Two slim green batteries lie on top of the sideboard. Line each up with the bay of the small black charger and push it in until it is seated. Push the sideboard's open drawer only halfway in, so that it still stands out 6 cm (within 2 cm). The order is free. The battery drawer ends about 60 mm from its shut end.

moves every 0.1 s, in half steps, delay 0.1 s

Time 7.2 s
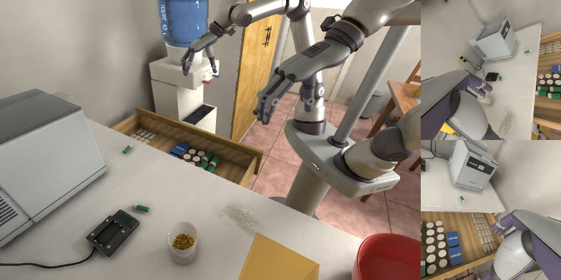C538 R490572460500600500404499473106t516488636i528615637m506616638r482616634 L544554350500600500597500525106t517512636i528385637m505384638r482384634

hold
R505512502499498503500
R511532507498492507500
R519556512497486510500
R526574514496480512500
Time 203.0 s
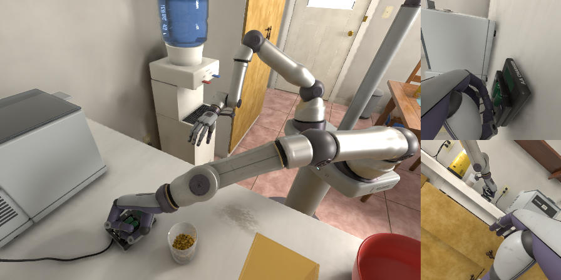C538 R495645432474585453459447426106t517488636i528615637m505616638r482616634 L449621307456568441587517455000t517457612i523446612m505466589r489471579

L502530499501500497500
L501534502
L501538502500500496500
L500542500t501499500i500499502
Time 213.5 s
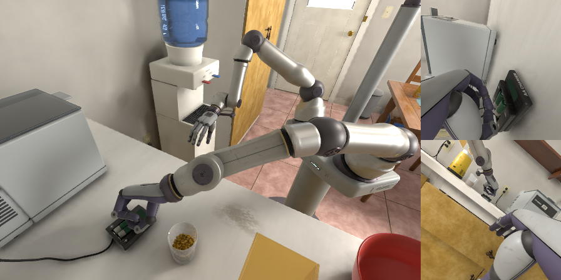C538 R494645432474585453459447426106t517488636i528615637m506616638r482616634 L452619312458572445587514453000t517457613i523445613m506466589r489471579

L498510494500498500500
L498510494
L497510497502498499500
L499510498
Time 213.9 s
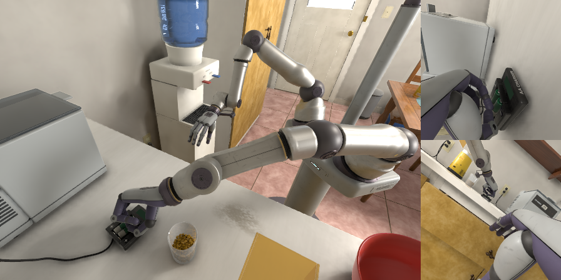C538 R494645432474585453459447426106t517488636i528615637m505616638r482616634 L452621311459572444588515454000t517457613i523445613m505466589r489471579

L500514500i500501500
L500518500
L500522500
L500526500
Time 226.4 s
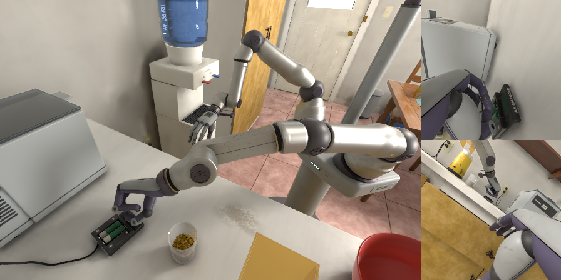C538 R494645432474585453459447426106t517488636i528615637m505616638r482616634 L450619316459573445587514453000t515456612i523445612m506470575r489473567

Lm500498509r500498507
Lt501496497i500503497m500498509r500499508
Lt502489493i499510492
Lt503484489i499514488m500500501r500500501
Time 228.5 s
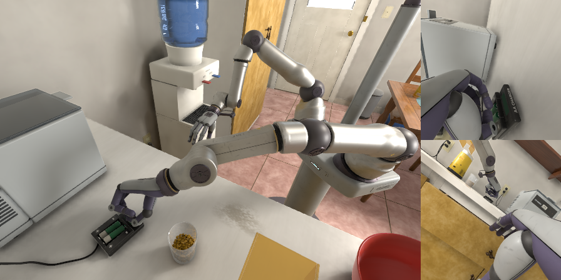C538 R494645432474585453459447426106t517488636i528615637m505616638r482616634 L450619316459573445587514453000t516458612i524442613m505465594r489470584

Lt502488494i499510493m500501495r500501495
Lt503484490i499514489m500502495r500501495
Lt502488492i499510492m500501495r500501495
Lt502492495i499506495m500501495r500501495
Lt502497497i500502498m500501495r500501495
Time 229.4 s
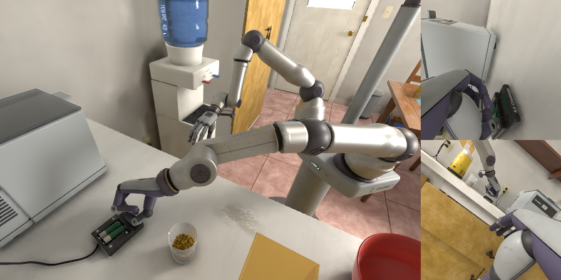C538 R494645432474585453459447426106t517488636i528615637m505616638r482616634 L450618317459573446587513452000t516457613i524442615m506468583r489472573

L538446522501502491500t499510496i501488494m500497510r500498510
L548438525502502493500t499509492i501490489m500497510r500498509
L550436526502502495500t500514500i502485496r500499507
L550438524t500516507i501484508
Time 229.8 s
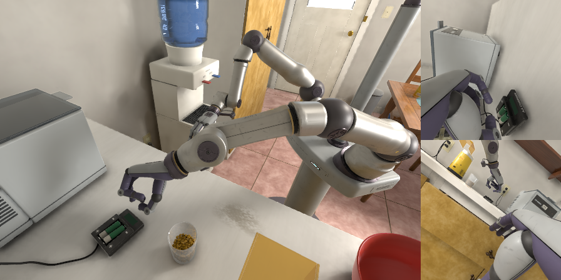C538 R494645432475585453459447426106t517488636i528615637m505616638r482616634 L459606322462576447587509451010t516472615i525425615m506465596r489470586

L548442525504500499500t500515515i501484520m500499501
L539454519t500516518i501487521
L529468515503502501500t499518515i501483514
L515486507t500518507i501487505
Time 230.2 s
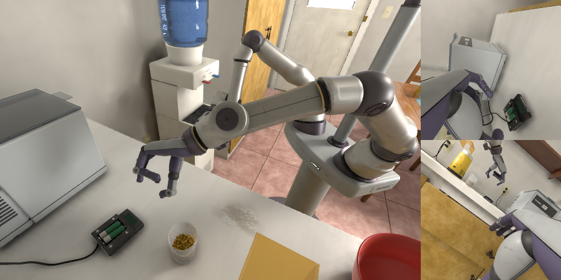C538 R494645432475585453459447426106t517488636i528615637m506616638r482616634 L468594326462577448586509450041t517492633i527405635m505464598r489470588

L507494502t501517501i501487502
Li501491500
Lt500506499i501492499
hold
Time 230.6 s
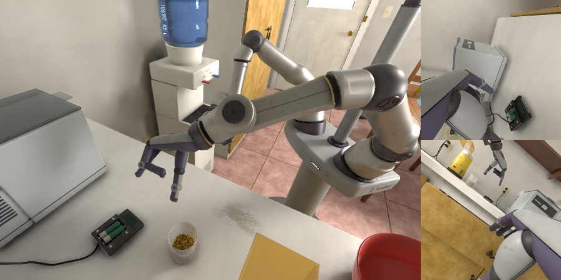C538 R495645432474585453459447426106t517488636i528615637m505616638r482616634 L470593327462577449586510450067t517510636i528390639m505464598r489470588

hold
hold
hold
hold
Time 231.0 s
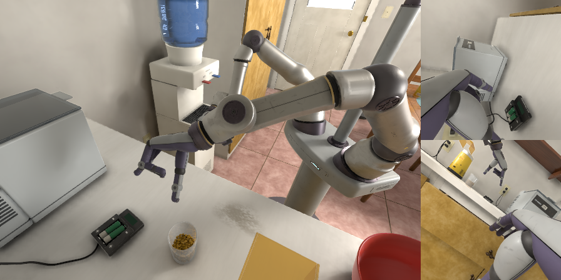C538 R494645432474585453459447426106t517488636i528615637m506616638r482616634 L470593327462577449586510450071t517512636i528386638m505464598r489470588

hold
hold
hold
hold
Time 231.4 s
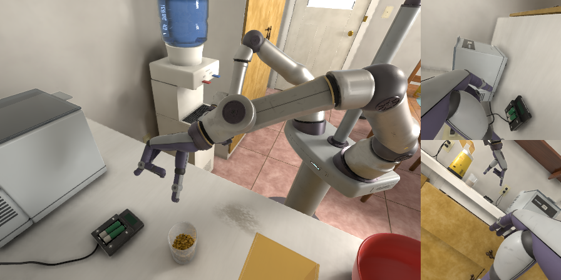C538 R494645432474585453459447426106t517488636i528615637m506616638r482616634 L470593327462577449586510450071t517512636i528386638m505464598r489470588

hold
hold
hold
hold
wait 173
done
